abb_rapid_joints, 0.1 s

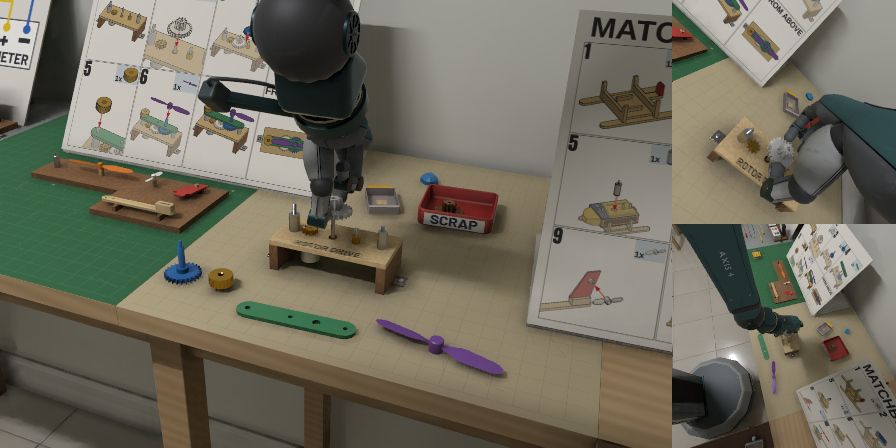R joints 1 83 96 -36 0, 559 3 63, 0 0 -100, 100 -3 0, 20, tips 17 22 107, 17 70 108, 6 45 64. Torso joints 936. Base. Camera -12 -189 364, 84 28 -46, 33 -94 2
MoveAbsJ [1.4,82.8,96.2,-35.8,0.2], vmax, fine, tool0;
g_MoveTo 20.4;
Set_thumb [17.0,21.9,106.9];
Set_index [17.2,70.0,108.0];
Set_middle [6.5,44.7,63.8];
Set_torso [936.3];
Set_base [0.0,0.0,0.0];

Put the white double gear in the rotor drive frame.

MoveAbsJ [1.3,83.7,95.1,-35.4,0.5], vmax, fine, tool0;
g_MoveTo 5.4;
Set_thumb [17.4,24.9,105.5];
Set_index [17.9,65.1,106.4];
Set_middle [6.5,44.7,63.7];
